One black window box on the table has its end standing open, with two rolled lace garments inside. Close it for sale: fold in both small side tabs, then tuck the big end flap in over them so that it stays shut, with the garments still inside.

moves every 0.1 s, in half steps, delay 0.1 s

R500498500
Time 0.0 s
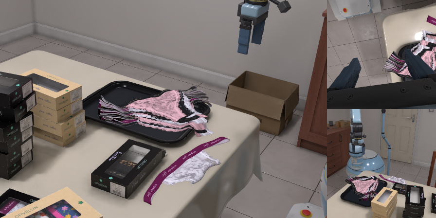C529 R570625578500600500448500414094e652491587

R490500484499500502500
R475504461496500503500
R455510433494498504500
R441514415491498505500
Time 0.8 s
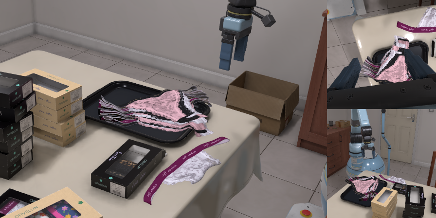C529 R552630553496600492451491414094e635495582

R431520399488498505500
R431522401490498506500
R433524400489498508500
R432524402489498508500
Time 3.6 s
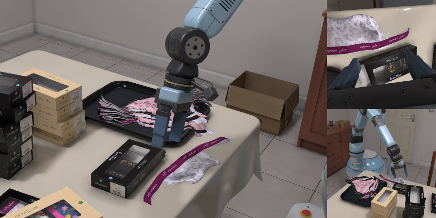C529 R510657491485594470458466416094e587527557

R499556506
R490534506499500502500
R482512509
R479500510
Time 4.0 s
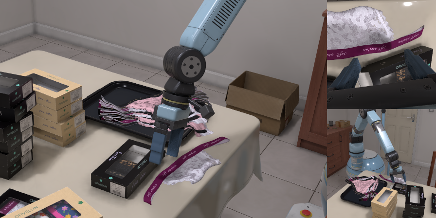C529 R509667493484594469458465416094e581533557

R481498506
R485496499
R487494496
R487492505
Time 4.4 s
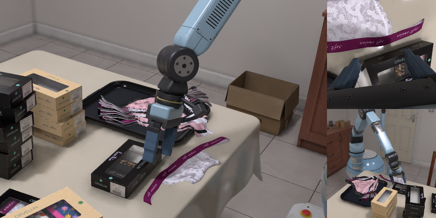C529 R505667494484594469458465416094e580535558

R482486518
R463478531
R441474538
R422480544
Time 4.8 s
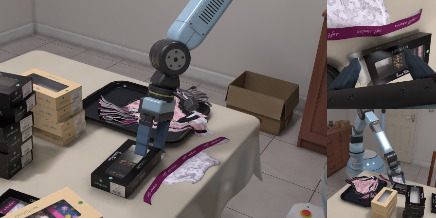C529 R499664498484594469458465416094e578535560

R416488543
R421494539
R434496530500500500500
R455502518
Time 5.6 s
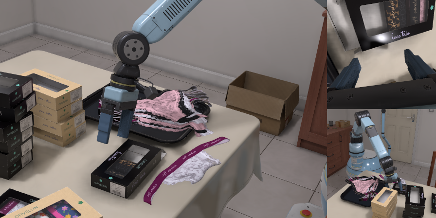C529 R477666508485594469458466416094e568546566

R521504490
R522498486
R518498486
R512498486
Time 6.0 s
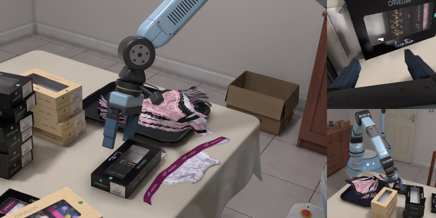C529 R481667506485594469458466416094e569545565

R508496488
R514490494
R524484501
R544482506497500501500
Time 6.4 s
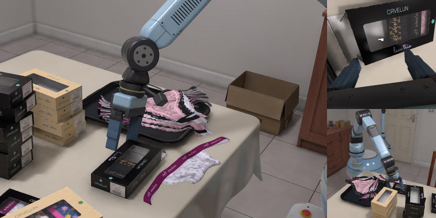C529 R483666505485594469458466416094e570544564

R559488507
R560500505
R548510502
R526510502
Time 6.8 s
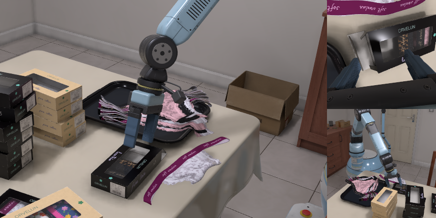C529 R494666506484593468458464416094e575537567

R511502501
hold
hold
hold
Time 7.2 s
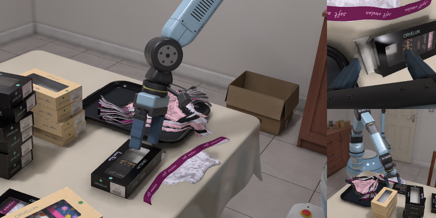C529 R497667506484593468458464416094e576536567

R499510497499498502500
R499516493
R495502487
R492480480
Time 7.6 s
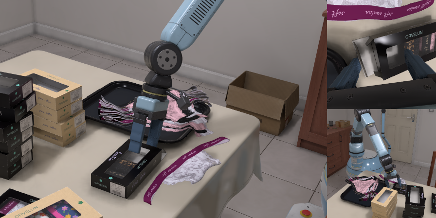C529 R496669505484593468459464416094e574537567

R496482494
R505492509
R507498512
hold
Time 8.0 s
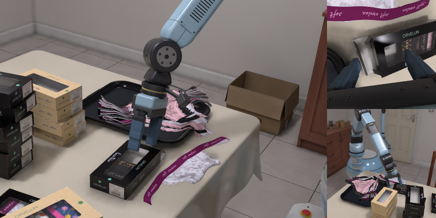C529 R496667505484593468459464416094e575537566

hold
hold
R502504501
R502510501501502498500
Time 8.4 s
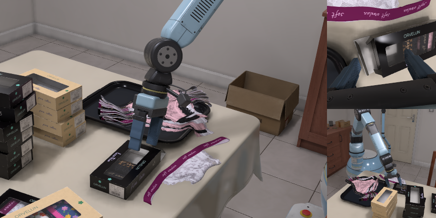C529 R496667505484593468459464416094e575536567

R502514501
R501512498498500499500
R500506500497500501500
R500500500496500503492
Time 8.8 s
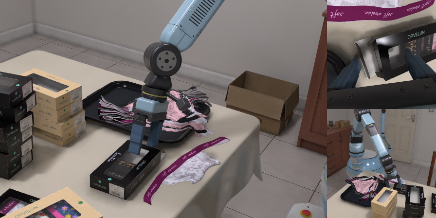C529 R496670505484593467459464417094e574538567

R502500501491500505500
R503500504488500505484
R504498506486500506500
R503496504485498508490
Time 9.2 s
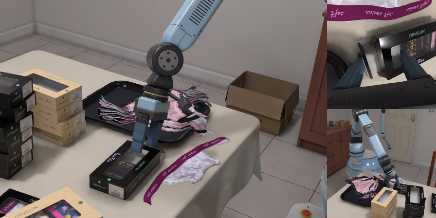C529 R497670506481591462460458419076e573538572

R504498504485500508500
R504496504486500506491
R503498504491500505500
R501496503496500503497
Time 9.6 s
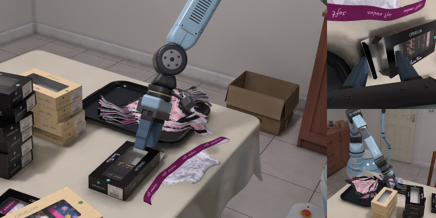C529 R497670507477585453462448424058e570540584

R501500498503500499500
R500502500504500496500
R501502498504500497500
hold
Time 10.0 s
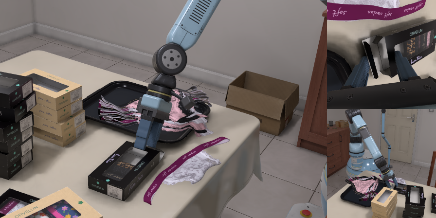C529 R497670507478586454462449423056e570540584

hold
R501502498503500499497
R501502498504500497500
hold
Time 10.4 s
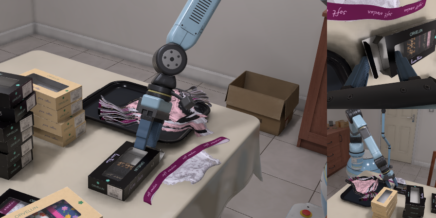C529 R497670507478586454462449423054e570540584

R502502501504500497497
R500502500505500498500
R500502500505500498497
hold
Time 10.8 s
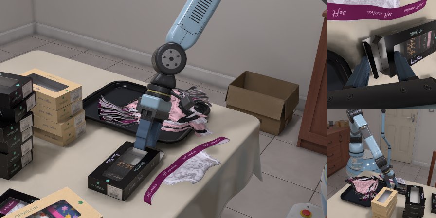C529 R497670507478587455462450422052e571540582

R501502498504500497497
hold
R503502499504500497497
R502502501
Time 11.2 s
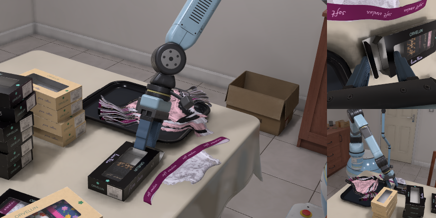C529 R497670506479587456461451422052e571539581

R502502501504500497497
hold
R502502501505500498497
hold
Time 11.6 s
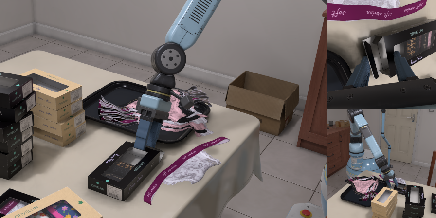C529 R497670506479587456461451422051e571539581

R502502501504500497497
R502502501504500497500
R502502501504500497497
R502502501505500498497
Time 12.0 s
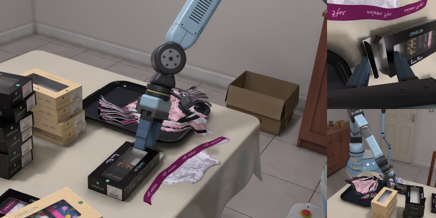C529 R497670506479588457461452421051e571539580

R502502501505500498497
hold
R500502500504500497497
hold
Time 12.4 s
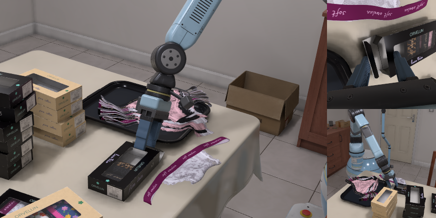C529 R497669506479588457461452421051e572539579

R501502498504500497497
R503502499
R503502499504500497497
hold
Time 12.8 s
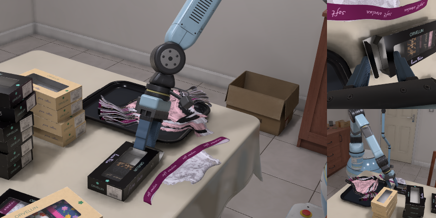C529 R497669506479588457461453421050e572539579

R503502499505500498497
R503502499505500498497
R503502499504500497497
R502502501504500497497
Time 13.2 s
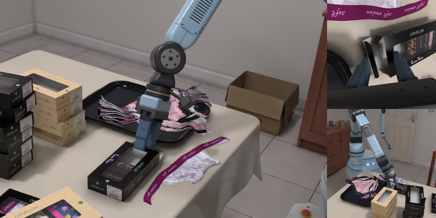C529 R497669506479589458461454421050e572538577

R502502501504500497497
R502502501504500497497
R502502501504500497497
R502502501504500497497
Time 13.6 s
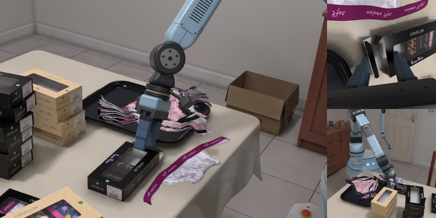C529 R497669506480589459461454420050e572538577

R502502501504500497497
R502502501504500497497
R502502501503500499497
R502502501503500499497
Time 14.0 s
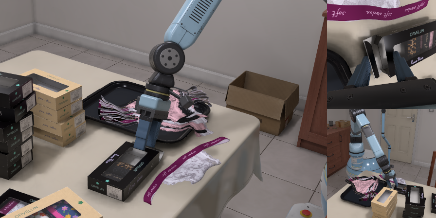C529 R497669506480589459461454420049e572538577

R502502501504500497497
R502502501504500497497
R503502499503500499497
R503502499503500499497
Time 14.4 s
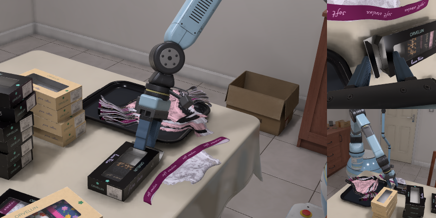C529 R497669506480589459461454420048e572538577

R503502499503500499497
R501502498504500497497
R501504498504500497497
R501504498503500499497
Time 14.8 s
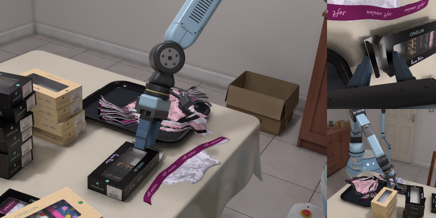C529 R497669506480589459461455420046e572538576

R502504501503500499497
R502504501506500496497
R502504501506500496497
R503504499505500498497
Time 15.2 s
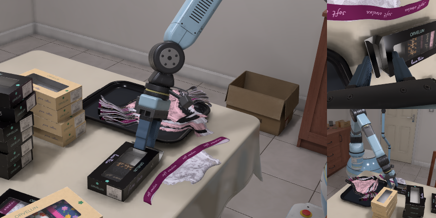C529 R497669506481590461460456419045e573538575

R503504499504500497496
hold
hold
hold
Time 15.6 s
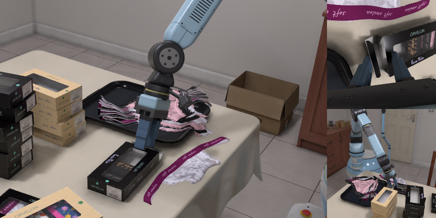C529 R497669506481590461460457419043e573538574

hold
hold
R501504498503500499495
R498502495500500500500
R497502492497500501500
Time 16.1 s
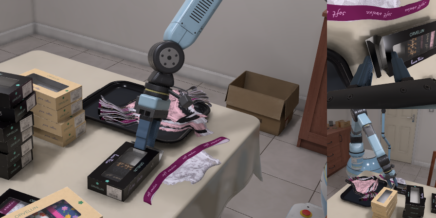C529 R497669506481590461460457419041e573538574

R498502495497500501495
R499502493497500501500
R499502493497500501495
R497500492496500500500
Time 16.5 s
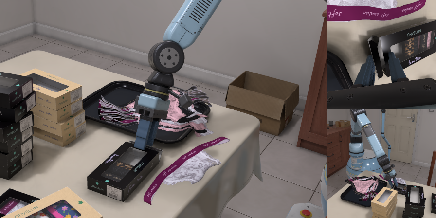C529 R496668505480589459461454420031e572538576

R499502493495500502495
R499500493
R498500495497500501495
R499500493
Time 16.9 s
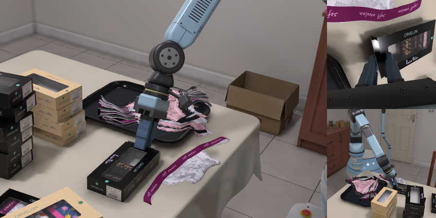C529 R496668504479587456461451422022e571539578

R500502496500500500495
hold
R501504498500500500496
hold
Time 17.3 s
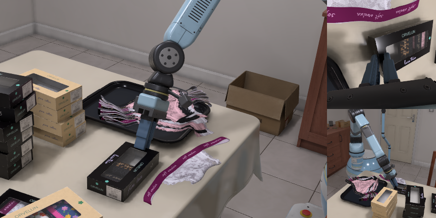C529 R495667503478587455462450422014e571539579

R501504498501500498496
hold
hold
R501504498500500500508
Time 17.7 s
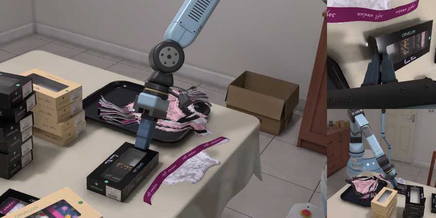C529 R495667503478587455462450422009e571539579

R502502501500500500515
R504496502
R503486504501500498512
R504466506
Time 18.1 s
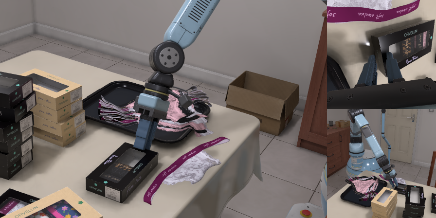C529 R495667503478586455462450422024e571539580

R505444509500500500513
R507420512
R508406515500500500512
R509412513
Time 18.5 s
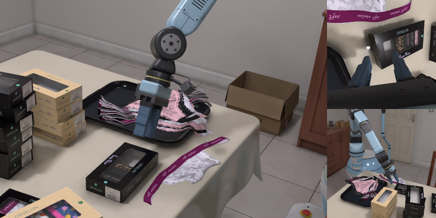C529 R496657505478587455462450422045e576533581

R508432511
R504462506
hold
hold
